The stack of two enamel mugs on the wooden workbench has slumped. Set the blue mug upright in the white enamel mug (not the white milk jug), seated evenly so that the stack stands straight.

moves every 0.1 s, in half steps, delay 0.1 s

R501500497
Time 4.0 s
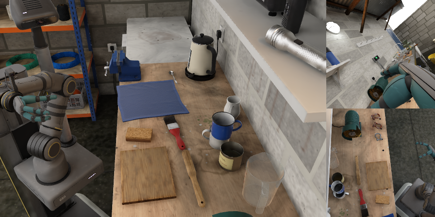C536 R419618417599505511511491401080t513490603i518589604m503590605e397654502

Rt500499500i500502500
Rt500493497i500508496m500505498
Rt499487493i500515491m500512493
Rt500483489i500517489m500517489
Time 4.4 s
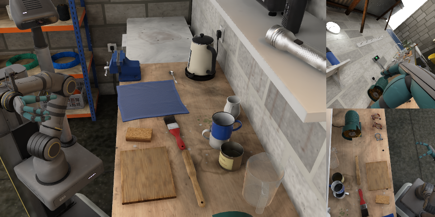C536 R419618417599505511511491401080t512486602i518592603m503592604e397654502

Rt499486489i500516488m500516488
hold
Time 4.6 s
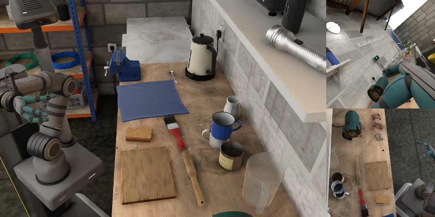C536 R419618417599505511511491401080t512478597i518599599m503600599e397654502

Rt499496495i500506493
Rt501498497
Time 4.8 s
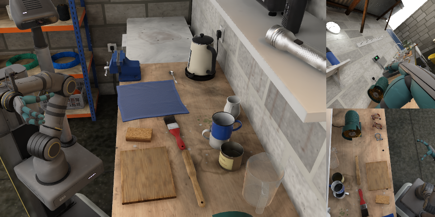C536 R419618417599505511511491401080t511470591i518608592m503609592e397654502

hold
R501498497
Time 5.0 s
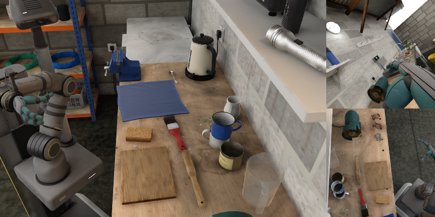C536 R419618417599505511511491401080t512469589i518610590m503610591e397654502

R501494497
R500486496501498502500i500499500
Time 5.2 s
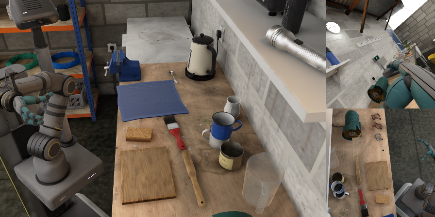C536 R419618417599505511511491401080t513469589i518611589m503610591e397654502

R497476495504496502500
R496464493506494506500
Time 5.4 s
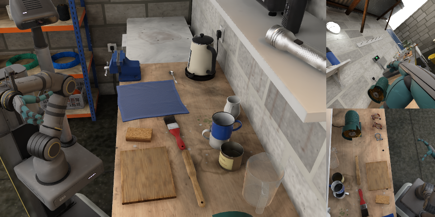C536 R419617417599505512512492401080t513469588i518610589m503610591e397653502

R494454490507494507500
R493452481513494509500
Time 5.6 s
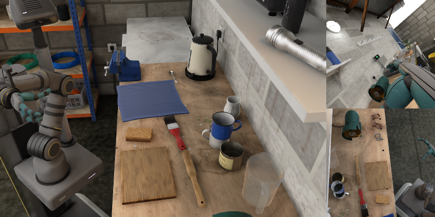C536 R419614416599506513513493401080t513469588i518610589m503610591e396652501

R499462461524494511500e463458445
R511492431537496514500e444456441
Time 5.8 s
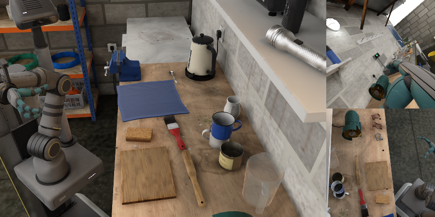C536 R418610415599509515515497401080t513469588i518610589m503610591e394650498

R532528409547498518500e430458438
R553560397551500520500e426464436
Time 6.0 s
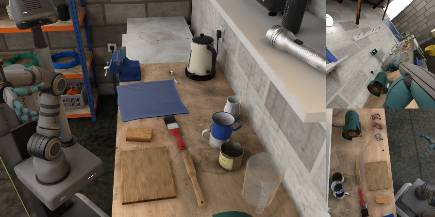C536 R419610410598511517517507402080t513469588i518610589m503610591e391646493

R577580394548502524500e432468430
R601594398543502530500e444472419
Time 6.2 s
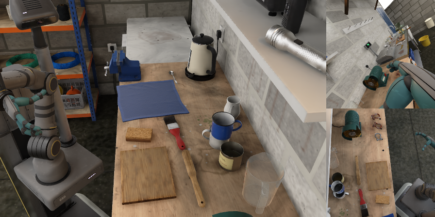C536 R423614402597514519516522404080t513469588i518610589m503610591e385643488

R625602406534502535500e459476410
R650608419525502539500e477482403
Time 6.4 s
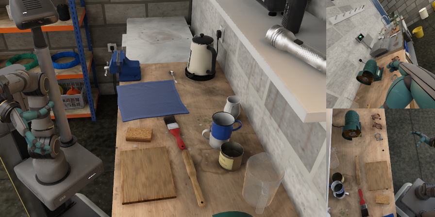C536 R430622394596519521514534407080t513469588i518610589m503610591e380641482

R672608438513500539500e496488401
R694606462501498539500e519494403
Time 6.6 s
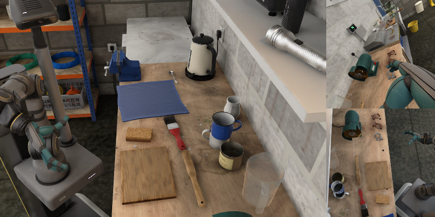C536 R441630388593527523509542410080t513469588i518610589m503610591e377639475

R711602489491494534500e540500410
R726596520480488529500
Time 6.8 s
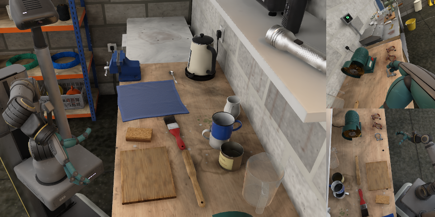C536 R456639385590537524506544410080t513469588i518610589m503610591e378638467

R734586555473482522500
R737576589469476515500e584516454
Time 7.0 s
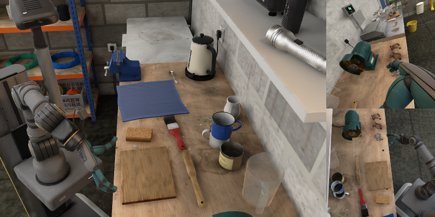C536 R473647386586546525505540409080t513469588i518610589m503610591e382638460

R731568621467472507500e592520473
R720560652464468499500
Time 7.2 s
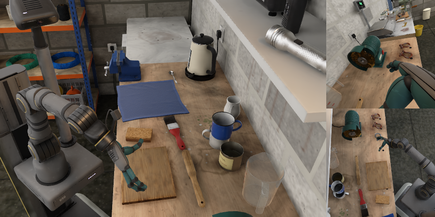C536 R496654395581552527511531406080t513469588i518610589m503610591e392640454

R702554677465464494500
R679546692467462490500
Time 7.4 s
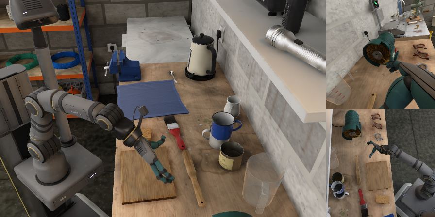C536 R509658404579554528517524404080t513469588i518610589m503610591e395641453

R653540697473460487500
R625534693477462486500
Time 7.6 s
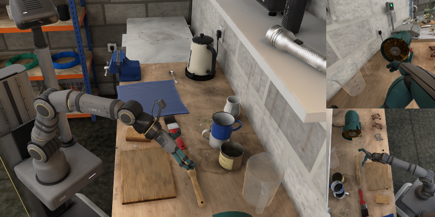C536 R526662423577555532530513406080t513469588i518610589m503610591e405644455

R597530680483464487500
R574524657485470488500
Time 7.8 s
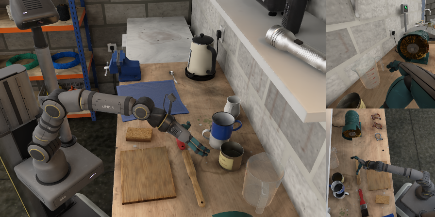C536 R533664435576555536538508408080t513469588i518610589m503610591e408645456

R551518626489476490500
R533514590493482493500
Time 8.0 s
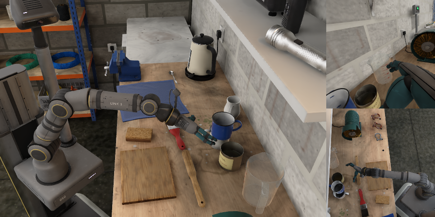C536 R539667450574554540547502412080t513469588i518610589m503610591e413648461

R517508553
hold
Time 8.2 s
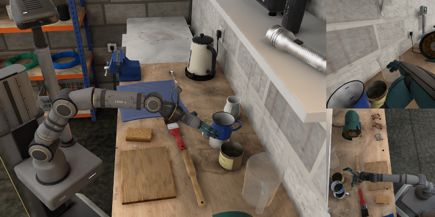C536 R541668455573553542550500413080t513469588i518610589m503610591e414648461

hold
hold
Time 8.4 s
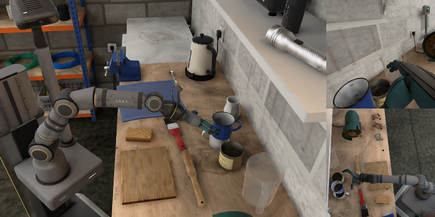C536 R542668457573553543551500414080t513469588i518610589m503610591e414649462

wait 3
R500498496
hold
hold
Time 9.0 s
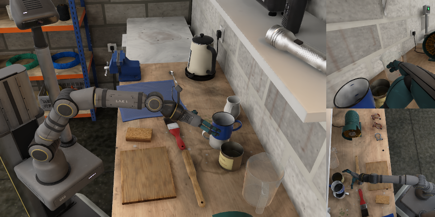C536 R542668457573553543551500414080t513469588i518610589m503610591e414649462

R498498497
hold
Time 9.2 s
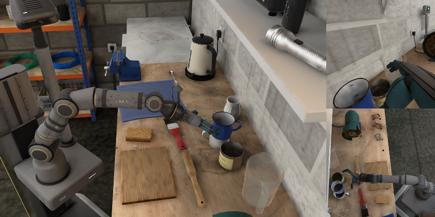C536 R542668457573553543551500414080t513469588i518610589m503610591e415649462

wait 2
R517514508t500504505i500495504m500495504
R537528517
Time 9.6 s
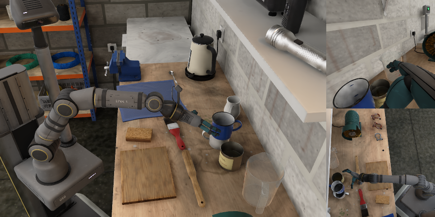C536 R542668457573553543551500414080t513469589i518610589m503610591e414649462

R558546527t500504504m500495504
R566552534t500503502i500498503m500495504
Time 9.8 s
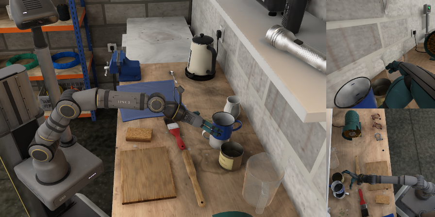C536 R545670458573553543551500414080t513472592i518606593m503606594e416650462

R564550533i500498503m500495504
R555542531t500502502i500497503m500495504
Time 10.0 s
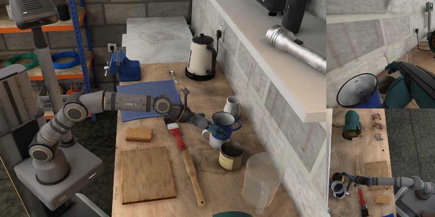C536 R550674461573553543551500414080t513474593i518605594m503604597e421654464

R544532524t500502502i500494505m500495504
R532522517t500503502i500493504m500494503
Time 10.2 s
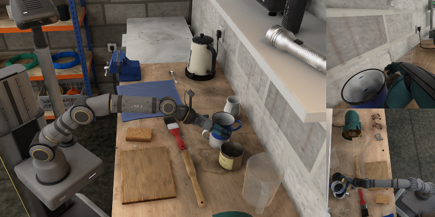C536 R554678464573553543551500414080t513475595i518603596m503601599e426659465

R518514510t500503502i500492504m500494503
Rt500503502i500492504m500494503
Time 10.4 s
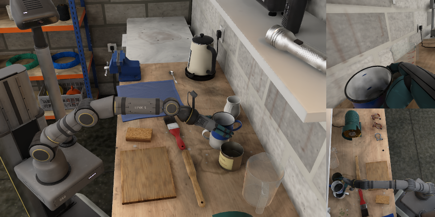C536 R557680465573553543551500414080t513477596i518598599m503597601e429662466

Rt500504503i500495503m500495503
Rt500504502m500496502
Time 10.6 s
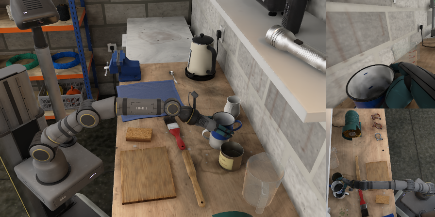C536 R558680465573553543551500414080t513479597i518594601m503594603e431664466

Rt500504502i500496502m500495501
Rt500504502i500496502m500495501
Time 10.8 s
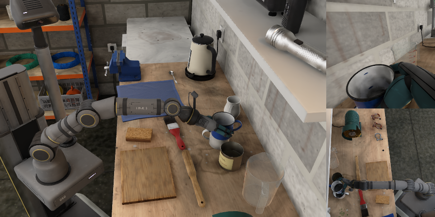C536 R558680465573553543551500414080t513482599i518592602m503591604e431664466

Rt500504502i500496502
Rt500504503i500497502m500495501
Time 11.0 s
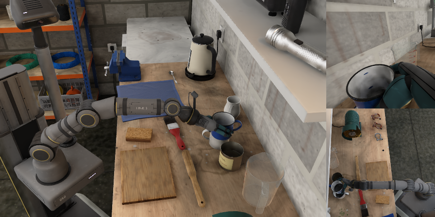C536 R558680465573553543551500414080t513484600i517590604m503588605e431664466

Rt500505502i500497501m500494500
Rt500505502i500496501
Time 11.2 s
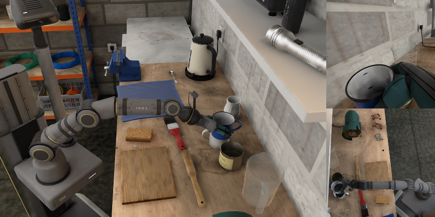C536 R558680465573553543551500414080t513486602i518588605m503585605e431664466

Rm500495500
Rt500499500i500502499m500495500
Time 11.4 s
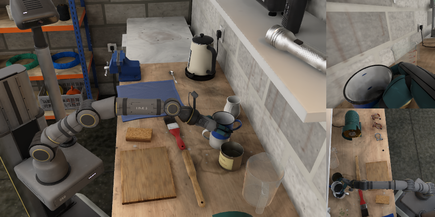C536 R558680465573553543551500414080t513488602i517585606m504582605e431664466

Rm500495500
Rm500495500
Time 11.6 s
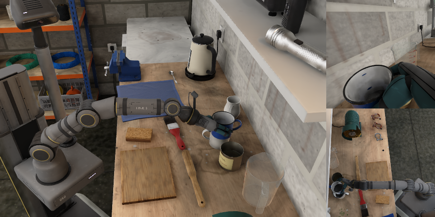C536 R558680465573553543551500414080t512486602i517584606m504579605e431664466

Rt500510503i500499500m500499500
Rt500522505i500491502m500496500
Rt501534505i500484503m500492500
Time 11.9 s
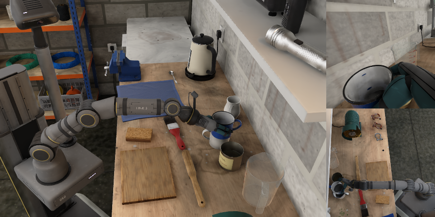C536 R558680465573553543551500414080t513485602i517584606m504578605e431664466

Rt501533503i500482502m500489499
Rt501531503m500488499
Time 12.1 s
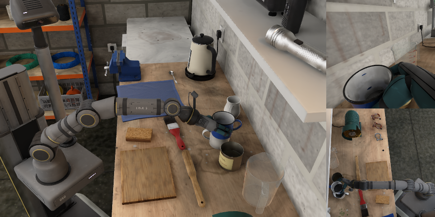C536 R558680465573553543551500414078t512490603i517582606m504579605e431664466

hold
R499494498m500487499
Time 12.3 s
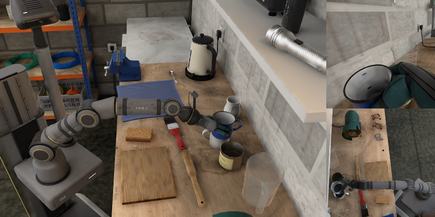C536 R558680465573553543551500414075t513492604i517581607m503579605e431664466

R500486500
R500480507
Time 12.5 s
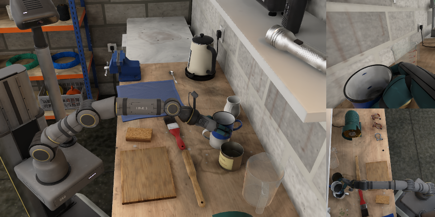C536 R558680465573553543551500414075t513492604i517581607m503579605e431664466

R500476514
R499480524
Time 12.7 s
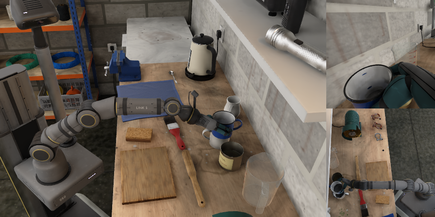C536 R558679466573553543551500414075t513492604i517581607m503579605e431664466

R499486529501500497500
R499496529
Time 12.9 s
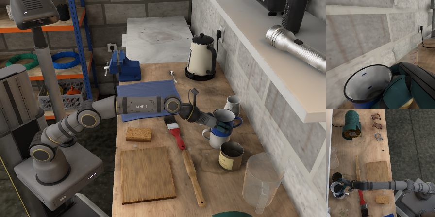C536 R558678467573553543551500414075t513492604i517581607m503579605e431664467

R499502524
R498506515
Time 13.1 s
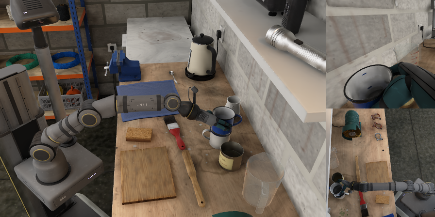C536 R558677471573552543551500414075t513492604i517581607m503579605e431665469

hold
hold
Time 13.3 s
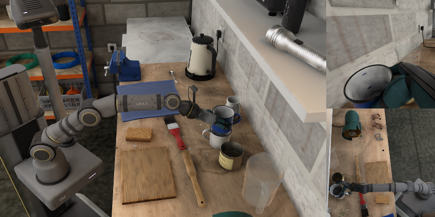C536 R558678472573552543551500414075t513492604i517581607m503579605e431665469

hold
hold
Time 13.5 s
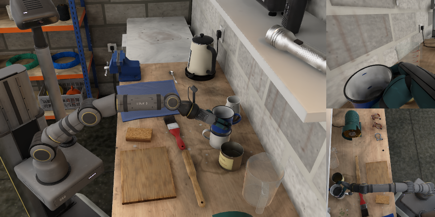C536 R558678472573552543551500414075t513492604i517581607m503579605e431664469

R500502500501500502500
R502508499502500503500
R502514499
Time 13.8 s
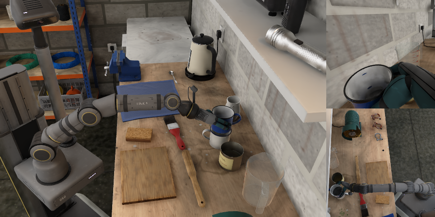C536 R558678472573553543551500414075t513492604i517581607m503579605e431664469

R499516498t500528503
R499514498
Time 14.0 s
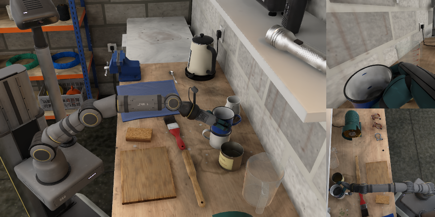C536 R558680472573553544551501414075t513492604i517581607m503579605e432665469

R497510499
R499506498
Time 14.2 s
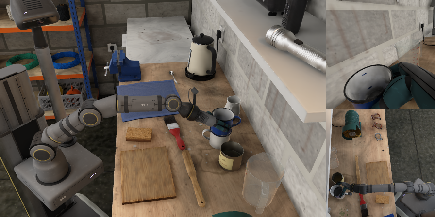C536 R558681472573553544551501414075t512491604i517581607m503579605e431665469

hold
hold
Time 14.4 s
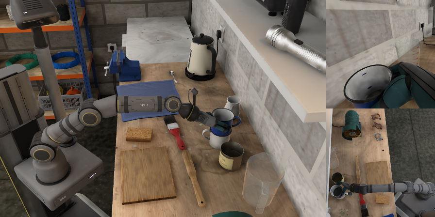C536 R558681472573553544551501414075t512492604i517581606m503579605e431665469

R499500498t500521503i500488502m500490500
Rt500507502i500496501m500497500
R499498498t500499500i499500500m500501500
Rt500499500i500501500m500501500
Rt499500500m500502500
